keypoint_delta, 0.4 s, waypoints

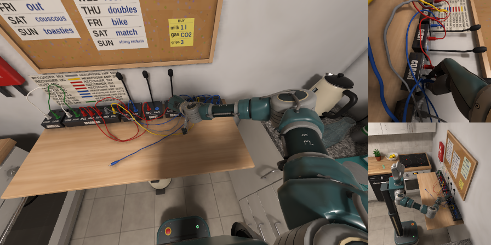R -39 539 554, 11 63 77, -96 -14 26, 0, tips 11 39 124, 16 58 126, 6 45 63, -10 42 56, -22 41 51. Base. Head -7 52. Camera 1526, 0 78 62, 100 0 0

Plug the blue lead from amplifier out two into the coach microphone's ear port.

R505509499501502498493500501t508529487i506469484m500500501r500500500l501499501 B500500500
